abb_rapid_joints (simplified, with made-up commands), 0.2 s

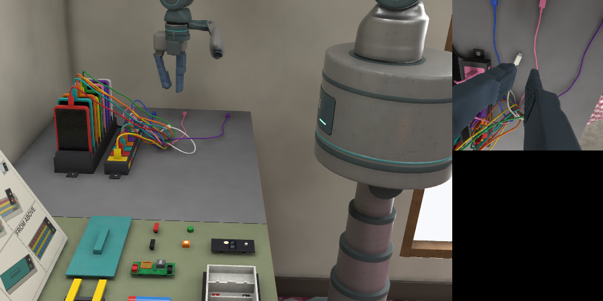R joints 22 49 104 0 27 -101, 532 -204 124, 0 0 -100, -98 18 0, 17. Torso joints 325. Base. Camera 444 1160 539, -4 -91 -40, -100 2 4
MoveAbsJ [22.2,48.7,104.0,-0.1,27.1,-101.5], v10, fine, tool0;
g_MoveTo 17.1;
Set_torso [325.1];
Set_base [0.0,0.0,0.0];

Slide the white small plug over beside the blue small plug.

MoveAbsJ [21.3,51.6,100.4,-2.9,30.8,-96.7], v80, fine, tool0;
